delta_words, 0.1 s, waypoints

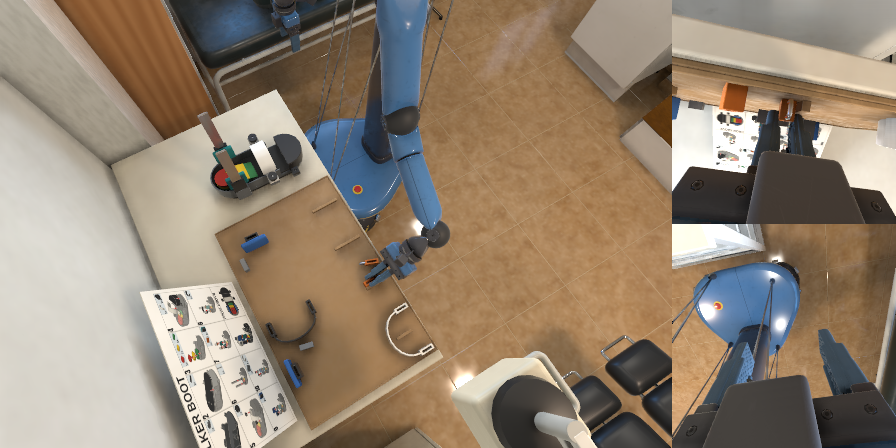R -167 1018 1038, 0 100 0, -50 0 87, 72. L 93 1087 223, -72 54 -43, 51 0 -86, 13. Base. Camera 1121, -1 94 34, 100 1 0

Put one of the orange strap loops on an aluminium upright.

R right 0 tipaway 0 L right 1 up 1 tipaway 0 close 13 B500500500
